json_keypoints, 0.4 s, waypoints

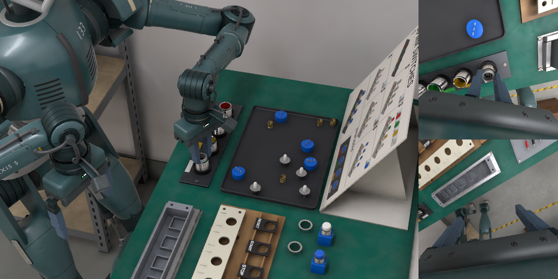R 379 -243 240, 0 0 -100, 0 -100 0, 110. L 362 138 55, 1 1 -100, -22 -97 -1, 24. Base. Camera 1076 -783 1195, -44 58 -68, 82 57 -4
{"right": {"points": [379.3, -243.3, 360.3, 379.3, -178.3, 240.3, 379.2, -308.3, 240.2]}, "left": {"points": [360.7, 136.9, 174.6, 356.6, 116.0, 54.4, 366.4, 159.0, 54.7]}, "base": [0.0, 0.0, 0.000]}

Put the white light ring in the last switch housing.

{"right": {"points": [379.5, -243.3, 360.2, 379.5, -178.2, 240.3, 379.4, -308.2, 240.1]}, "left": {"points": [360.5, 136.8, 174.7, 354.8, 108.6, 54.5, 368.0, 166.2, 54.9]}}
